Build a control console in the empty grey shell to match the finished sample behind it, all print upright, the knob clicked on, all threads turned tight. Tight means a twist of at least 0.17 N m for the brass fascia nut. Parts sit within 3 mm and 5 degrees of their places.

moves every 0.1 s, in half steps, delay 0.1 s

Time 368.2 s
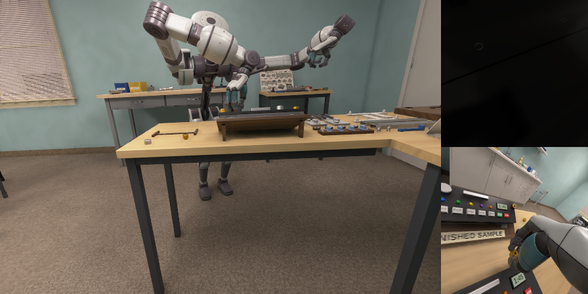C518 R514533486497600497439495421011t522541653i534570654m509574654e433433504 L646487580500600500600500499004t525459634i526425635m509446593e645470674

R471490525501398497500
R470490524502398499500
R470490524502398499500e347510530
R470490524501400497500e347514539
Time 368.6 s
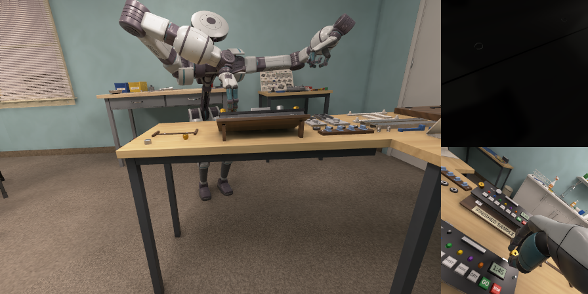C518 R508531491499600496512496401011t522541653i534570654m509574654e405428508 L646487580500600500600500499004t525459634i526425635m509446593e645470674

R468492525502406496500e356516546
R468498525502414496500e378526543
R472512523502424496500e399554531
R474524519503438498500e419574518
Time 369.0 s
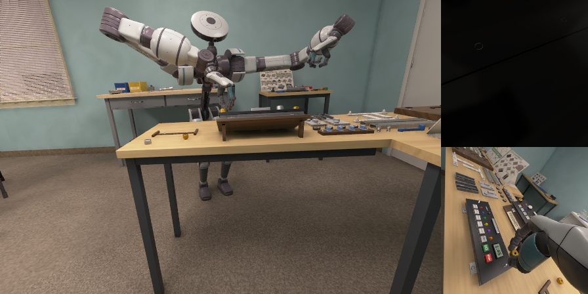C518 R502530497502600495573495432011t522541653i534570654m509574654e377431516 L646487580500600500600500499004t525459634i526425635m509446593e645470674

R484524508505464497500e449560509
R494518499e475538502
Re492522498
hold
